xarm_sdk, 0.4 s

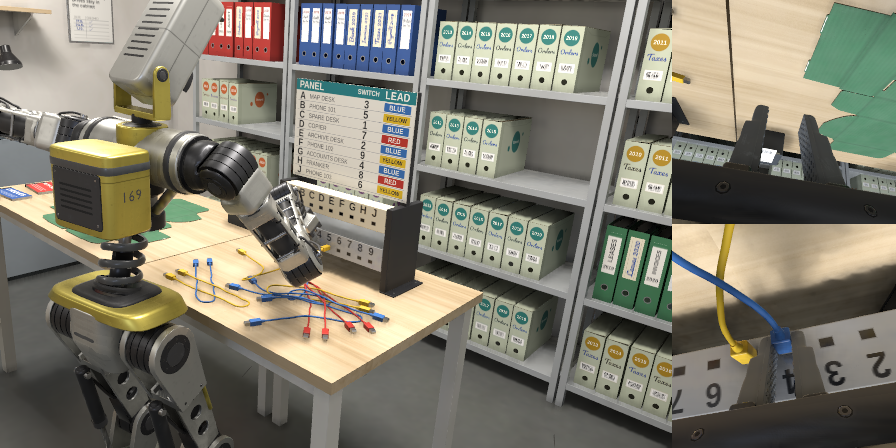R 554 -115 90, 63 -11 -77, 17 99 0, 15. L 378 379 185, 49 -9 -87, 18 98 0, 29. Base. Camera -805 -940 647, 84 46 -30, 50 -86 7
right.set_servo_cartesian([554.4, -115.5, 90.0, 179.9, 39.4, 170.1])
right.set_gripper_position(114)
left.set_servo_cartesian([378.2, 378.6, 185.3, -180.0, 30.0, 169.8])
left.set_gripper_position(222)
base.move(0.0, 0.0, 0.0)

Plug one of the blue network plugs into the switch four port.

right.set_servo_cartesian([571.6, -118.6, 89.2, 179.8, 39.6, 169.9])
right.set_gripper_position(0)
left.set_servo_cartesian([378.8, 378.6, 185.0, -180.0, 30.0, 169.8])
base.move(0.1, 0.0, 0.0)
